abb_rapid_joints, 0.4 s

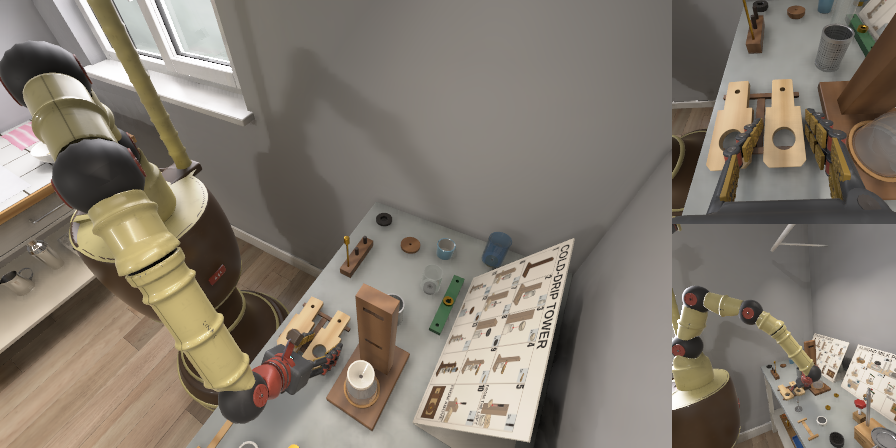R joints 24 26 73 48 -131 -63 -145, 571 -33 33, 4 71 -70, 100 -6 0, 67. Torso joints 258. Base. Camera 827 -278 838, -39 56 -74, 87 49 -8
MoveAbsJ [23.6,25.9,72.9,48.2,-131.1,-62.9,-145.5], vmax, fine, tool0;
g_MoveTo 67.3;
Set_torso [257.9];
Set_base [0.0,0.0,0.0];

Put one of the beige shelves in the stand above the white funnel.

MoveAbsJ [23.6,26.3,72.8,48.0,-131.0,-62.9,-145.5], vmax, fine, tool0;
g_MoveTo 50.3;
Set_base [-0.1,0.0,0.0];
